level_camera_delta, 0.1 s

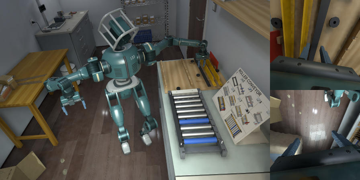R -479 770 855, 0 100 0, 93 0 37, 110. L 506 906 1458, 0 100 0, -100 0 2, 34. Base. Camera 972, -7 61 79, 99 12 0

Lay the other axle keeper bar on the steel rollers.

R500500500 L500521499500500500500 B500500500
